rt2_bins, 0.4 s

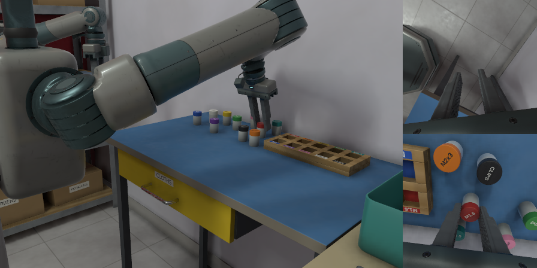R 745 -105 822, 31 0 -95, -1 100 0, 32. L 422 432 907, 0 0 -100, 77 64 0, 30. Base. Camera -170 -836 1155, 63 72 -30, 75 -66 1

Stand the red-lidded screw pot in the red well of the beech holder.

0 128 127 157 128 128 128 197 128 128 128 128 128 128 195 128 128 128
